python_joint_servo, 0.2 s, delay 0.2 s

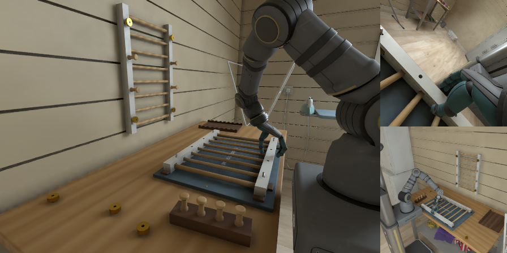R joints -15 42 -59 118 12 66 126, 249 -226 54, 4 1 -100, -100 -2 -4, 42, tips 10 12 104, 18 66 106, 3 67 105. Torso joints 575. Base. Camera 216 474 309, 45 -86 -24, -89 -46 0
arm.servo_j([-0.265, 0.727, -1.036, 2.052, 0.208, 1.151, 2.204])
arm.gripper.move(0.042)
arm.move_thumb(0.010, 0.012, 0.104)
arm.move_index(0.018, 0.066, 0.106)
arm.move_middle(0.003, 0.067, 0.105)
torso.move(0.575)
base.move(0.000, 0.000, 0.000)

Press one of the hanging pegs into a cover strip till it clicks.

arm.servo_j([-0.319, 0.659, -1.106, 2.048, 0.154, 1.218, 2.211])
arm.move_thumb(0.010, 0.012, 0.105)
arm.move_middle(0.003, 0.067, 0.106)
